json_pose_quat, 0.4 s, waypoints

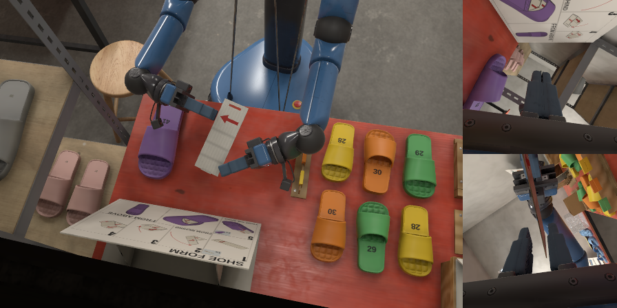R 578 9 206, 12 99 0, -36 5 -93, 24. L 697 93 164, 56 -78 -26, 37 -4 93, 0. Base. Camera 980 295 1097, -33 -20 -92, -36 93 -7
{"right": {"position": [0.578, 0.009, 0.206], "rotation": [0.702, -0.685, 0.173, 0.088], "gripper": 0.024}, "left": {"position": [0.697, 0.093, 0.164], "rotation": [0.599, 0.715, 0.346, 0.106], "gripper": 0.000}, "base": [0.000, 0.000, 0.000]}

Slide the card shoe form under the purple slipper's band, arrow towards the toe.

{"right": {"position": [0.582, 0.042, 0.205], "rotation": [0.702, -0.688, 0.167, 0.082]}}
